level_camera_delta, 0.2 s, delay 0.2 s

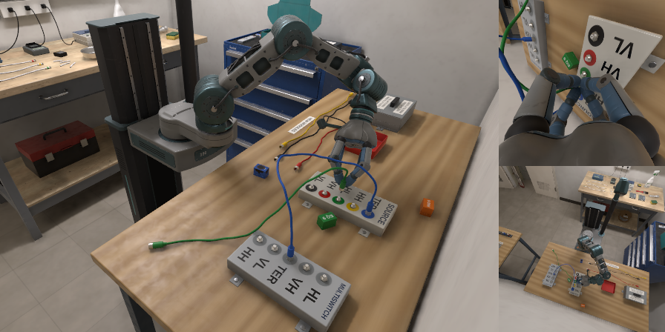R 260 505 648, -26 75 -61, 85 47 22, 4, tips 0 -15 154, 7 0 157, 0 8 157, -15 0 154. Base. Camera 583, 1 58 81, 100 -2 0

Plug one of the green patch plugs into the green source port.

R493501488500500500496t500523485i461500464m500461464r535500472 B500500500
